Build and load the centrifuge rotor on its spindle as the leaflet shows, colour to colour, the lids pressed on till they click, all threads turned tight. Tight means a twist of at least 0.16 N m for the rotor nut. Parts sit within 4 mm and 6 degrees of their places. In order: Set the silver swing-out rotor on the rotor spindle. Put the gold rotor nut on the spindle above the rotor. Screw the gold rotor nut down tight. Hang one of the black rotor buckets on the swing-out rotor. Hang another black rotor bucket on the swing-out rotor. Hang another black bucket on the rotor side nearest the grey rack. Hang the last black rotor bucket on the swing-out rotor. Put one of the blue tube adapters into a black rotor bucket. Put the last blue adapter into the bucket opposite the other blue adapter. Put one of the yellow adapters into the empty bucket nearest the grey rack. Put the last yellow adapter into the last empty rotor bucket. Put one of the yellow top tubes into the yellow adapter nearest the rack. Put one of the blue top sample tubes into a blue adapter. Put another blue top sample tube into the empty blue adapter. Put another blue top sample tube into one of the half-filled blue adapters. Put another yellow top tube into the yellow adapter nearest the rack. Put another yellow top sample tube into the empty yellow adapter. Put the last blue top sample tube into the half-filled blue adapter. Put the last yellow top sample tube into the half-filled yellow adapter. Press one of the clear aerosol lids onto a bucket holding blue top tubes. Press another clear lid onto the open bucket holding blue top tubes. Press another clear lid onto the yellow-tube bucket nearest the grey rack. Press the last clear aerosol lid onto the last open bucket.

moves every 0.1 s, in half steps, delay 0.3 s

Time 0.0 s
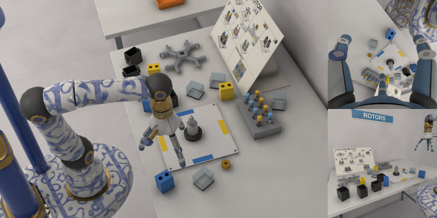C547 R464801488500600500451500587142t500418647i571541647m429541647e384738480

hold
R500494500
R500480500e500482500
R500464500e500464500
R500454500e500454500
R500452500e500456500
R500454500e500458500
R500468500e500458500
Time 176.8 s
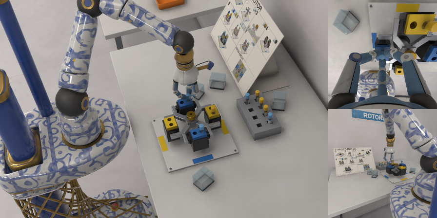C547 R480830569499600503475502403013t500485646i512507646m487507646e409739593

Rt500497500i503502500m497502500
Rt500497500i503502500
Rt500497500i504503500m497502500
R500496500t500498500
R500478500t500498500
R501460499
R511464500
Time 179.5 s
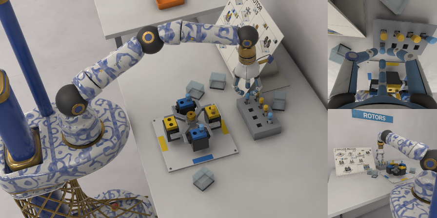C547 R534840578501600500482500402025t500479646i518510646m482510646e452775583

R500522500t500504500i496498500m504498500
R500514500t500504500i496498500m504498500
Rt500504500i496498500
Rt500499500i499499500m501500500
Rt500502498i495497497m504498497
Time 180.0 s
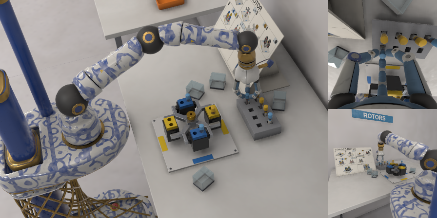C547 R534845578501600501482501402017t500484646i514508647m486508646e452776584

Rt500506497i491495495m508495495
Rt500508496i490494494m510494494
Rt500507497i491495495m509495496
hold
hold
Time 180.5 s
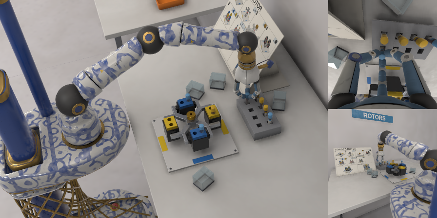C547 R534845578502600501482501402012t500486646i512507646m488507645e452776584

R499476499
R499454499
R499442499
R496442498
R483440497
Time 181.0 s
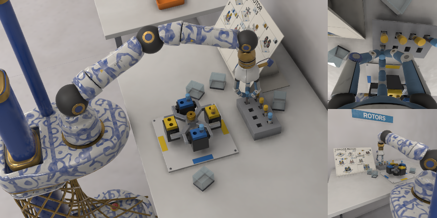C547 R534841578502600501482501402011t500486645i511507646m488507646e452774584

R468436495
R445434491
R427438487499502501500e434432532
R406444485e418428536
R393450483499502501500e406424529
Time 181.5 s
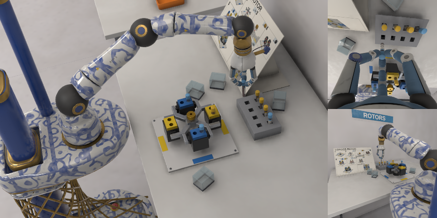C547 R527824577502600501482502402011t500486645i511507646m488507646e445763585

R385456480498504504500e401424517
R383460478498504504500e398430506
R383466478498504504500e394436496
R382472480498504504500e393442486
R389482481498504504500e400452482
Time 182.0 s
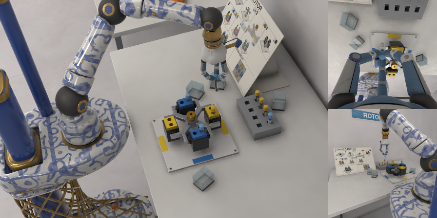C547 R503812573502600501479502402011t500486645i511507646m488507646e425746591

R404498483497504503500e413464481
R434520488
R465536495498502504500
R494540500
R510536502
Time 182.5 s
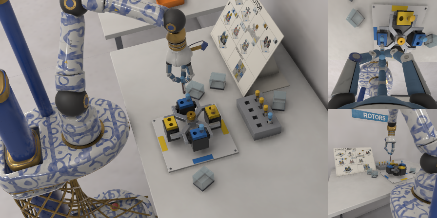C547 R473809567502600501476501403011t500486645i511507646m488507646e395731586

R508522500
hold
hold
hold
R500500500
